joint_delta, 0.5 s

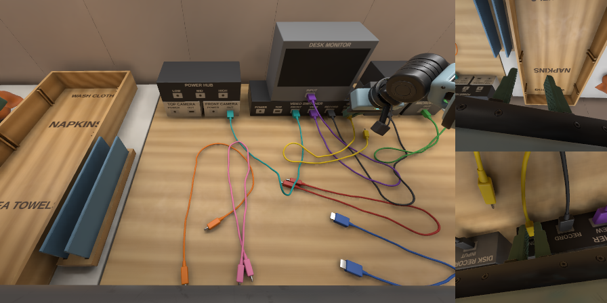R joints 128 55 -109 89 74 -53 42, 658 -371 29, 49 -1 -87, 0 100 -1, 11. L joints 139 76 -79 114 99 -99 25, 458 389 237, 26 -7 -96, 26 97 0, 45. Torso joints 337. Base. Head 0 53. Camera 208 0 430, 60 0 -80, 0 -100 0

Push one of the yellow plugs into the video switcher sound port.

R494487504476497514496489 L498497499496498501499500 B500500500 E500499
